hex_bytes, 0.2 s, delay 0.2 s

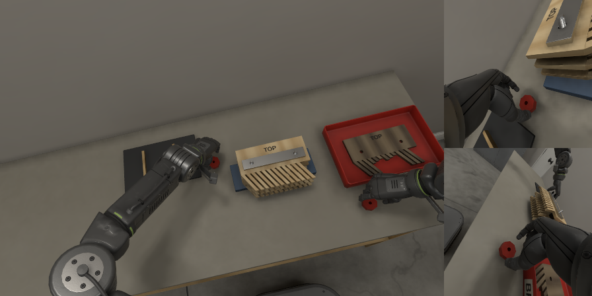R 310 769 196, -1 100 0, -99 -1 14, 29, tips 13 10 105, 13 68 105, 5 36 62, -8 34 56, -18 32 50. L -115 769 335, 0 100 1, -40 1 -92, 30, tips 12 -10 104, 12 -68 106, 6 -36 62, -8 -34 55, -18 -33 50. Base. Camera 814, -10 90 43, 99 11 0

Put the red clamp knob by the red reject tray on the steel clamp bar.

7FB8077F8800800800A2E800800800800800800800800800800800800800800800800800800800800800A0B800800800800800800800800800800800800800800800800800800
